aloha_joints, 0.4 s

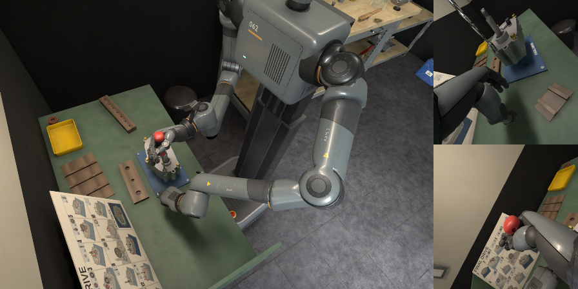R joints -13 3 -39 105 -75 -33 173, 530 4 1135, 77 64 1, 62 -74 -26, 0, tips 16 63 115, 23 43 121, 6 44 121, -14 65 121. L joints 52 47 -86 90 87 -26 -33, 514 70 880, 0 0 -100, -22 97 0, 58, tips 16 -9 124, 27 -84 125, 6 -84 125, -13 -40 67. Torso joints 843. Base. Camera 698 392 1807, -42 -39 -82, -77 63 10
[0.903, 0.813, -1.498, 1.578, 1.512, -0.462, -0.575, 0.60, 0.016, -0.009, 0.124, 0.027, -0.084, 0.125, 0.006, -0.084, 0.125, -0.013, -0.040, 0.067, -0.227, 0.046, -0.689, 1.827, -1.302, -0.581, 3.016, 0.00, 0.016, 0.063, 0.115, 0.023, 0.043, 0.121, 0.006, 0.044, 0.121, -0.014, 0.065, 0.121, 0.843, 0.000, 0.000, 0.000]

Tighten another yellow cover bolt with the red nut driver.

[0.903, 0.814, -1.498, 1.579, 1.513, -0.462, -0.576, 0.61, 0.017, -0.009, 0.123, 0.027, -0.084, 0.125, 0.006, -0.084, 0.125, -0.013, -0.040, 0.067, -0.226, 0.041, -0.692, 1.826, -1.300, -0.586, 3.012, 0.00, 0.019, 0.066, 0.114, 0.023, 0.038, 0.118, 0.006, 0.045, 0.122, -0.014, 0.064, 0.121, 0.843, 0.000, 0.000, 0.000]
